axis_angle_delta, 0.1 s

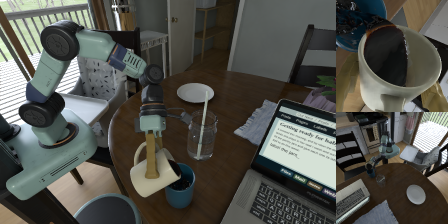R 170 -334 156, -49 -50 -71, -60 -39 69, 77. Camera 18 -528 513, 57 55 -61, 68 -74 -4

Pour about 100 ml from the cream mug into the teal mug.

position: 0.1 0.0 0.2; rotation: 0.46 0.89 -0.02 2.7; gripper: 6.7
